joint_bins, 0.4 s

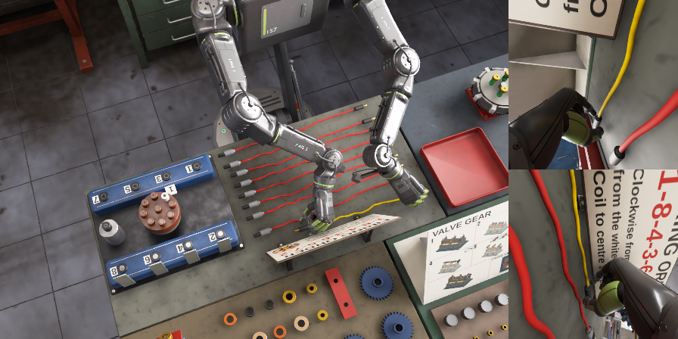R joints 85 6 -119 64 39 -74 55, 644 -139 17, 13 -71 -70, 98 18 1, 15, tips 15 26 125, 15 68 126, 6 43 75, -10 40 67, -21 39 60. L joints 67 15 -81 57 13 -77 34, 670 223 15, 4 71 -71, -100 7 1, 14, tips 15 -26 125, 15 -66 126, 6 -43 75, -10 -40 66, -21 -39 60. Torso joints 444. Base. Camera 990 -445 1458, -37 14 -92, 36 93 0

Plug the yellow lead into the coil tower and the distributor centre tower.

123 121 131 114 133 121 128 41 128 128 128 128 128 128 128 128 128 128 128 128 128 128 128 127 126 128 124 127 130 128 35 128 128 128 128 128 128 128 128 128 128 128 128 128 128 128 128 128 128 128
